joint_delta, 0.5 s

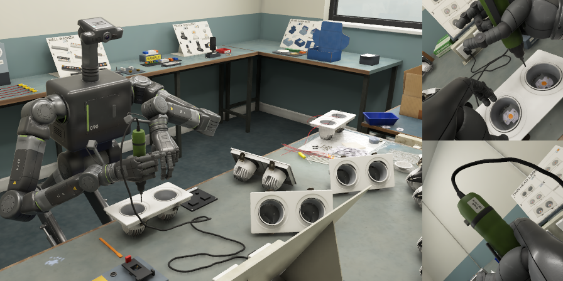R joints 28 32 -22 116 40 -10 81, 538 -92 1032, 30 94 14, 88 -33 33, 27, tips 17 14 125, 15 68 126, 6 45 79, -10 40 76, -23 40 71. L joints 78 20 -64 117 47 -97 66, 456 -21 920, -2 -9 -100, -96 28 0, 57, tips 15 -10 125, 23 -82 125, 6 -83 125, -10 -40 66, -21 -39 60. Torso joints 210. Base. Camera 1492 -877 1572, -63 68 -37, 73 69 1

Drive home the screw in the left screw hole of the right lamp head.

R502501501502499493500480t495524498i500501500m500499492r500501485l503501483 L498502502501500501498501t500500500i500500500m500500500r500500500l500500500 B500500500
